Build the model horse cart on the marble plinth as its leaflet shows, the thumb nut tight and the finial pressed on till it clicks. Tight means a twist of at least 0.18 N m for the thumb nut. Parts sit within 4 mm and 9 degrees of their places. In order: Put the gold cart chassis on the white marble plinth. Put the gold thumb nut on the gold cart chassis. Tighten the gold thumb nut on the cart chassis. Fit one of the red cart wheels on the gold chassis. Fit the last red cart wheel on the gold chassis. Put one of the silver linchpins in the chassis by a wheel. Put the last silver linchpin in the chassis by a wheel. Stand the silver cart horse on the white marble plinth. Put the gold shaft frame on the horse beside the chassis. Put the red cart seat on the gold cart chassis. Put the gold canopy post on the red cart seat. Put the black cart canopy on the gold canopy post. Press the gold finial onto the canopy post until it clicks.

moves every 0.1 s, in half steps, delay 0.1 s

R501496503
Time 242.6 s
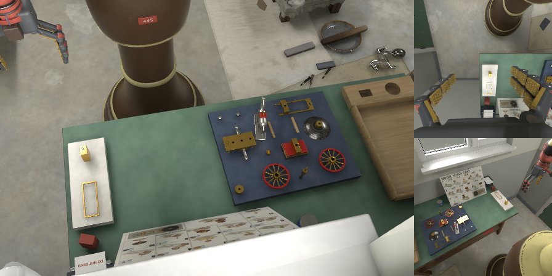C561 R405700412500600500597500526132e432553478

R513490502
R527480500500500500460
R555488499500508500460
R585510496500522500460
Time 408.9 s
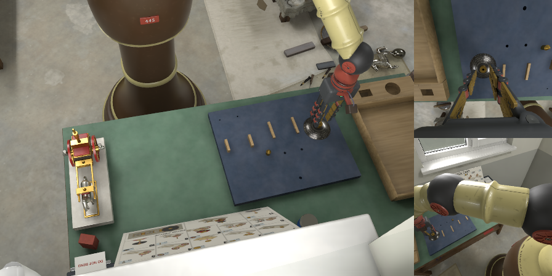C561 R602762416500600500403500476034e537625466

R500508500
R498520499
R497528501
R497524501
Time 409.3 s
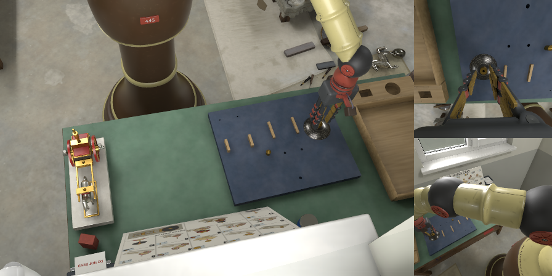C561 R603766416499600500403499476034e538629465

R497512501
hold
hold
R496496503501500498474
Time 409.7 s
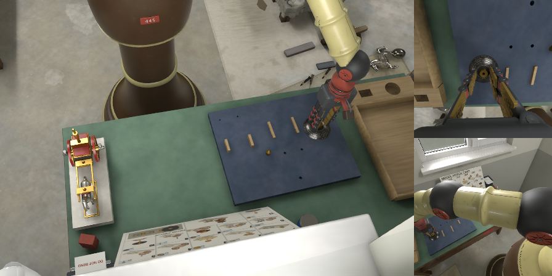C561 R603768416500600500403500476034e538630465

hold
hold
hold
hold
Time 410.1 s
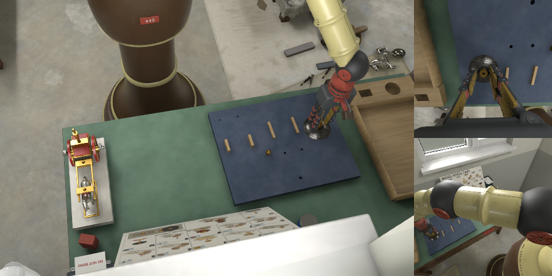C561 R603768416500600500403500476028e538630465

hold
hold
hold
hold
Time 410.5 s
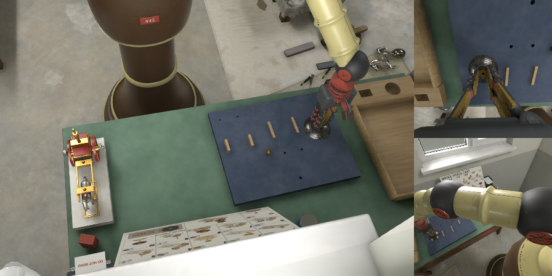C561 R603768416500600500403500476019e538630465

hold
hold
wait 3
R496494500
hold
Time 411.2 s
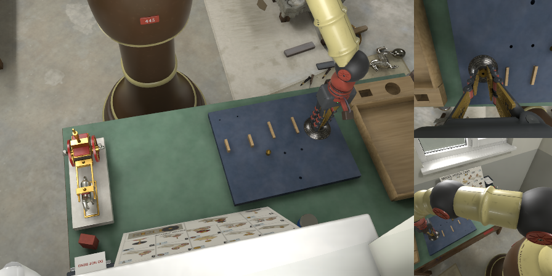C561 R602768416500600500403500476019e538630465

R495494502
hold
hold
R497470501
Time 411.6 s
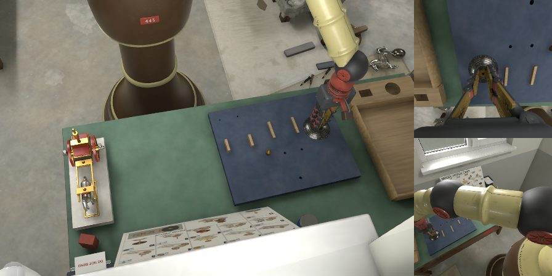C561 R602768416500600500403500476019e538630465

R497444501
R496408500
R486388502
R479374498
